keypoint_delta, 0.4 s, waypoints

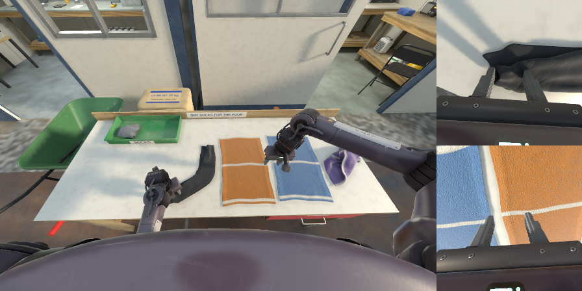R 254 608 334, 0 100 9, -100 -1 4, 50. L -220 727 219, 4 100 2, 86 -4 51, 46. Base. Head 0 54. Camera 1569, 0 81 58, 100 0 0

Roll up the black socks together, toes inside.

R500500500 L501508501500501500500501500 B500500500
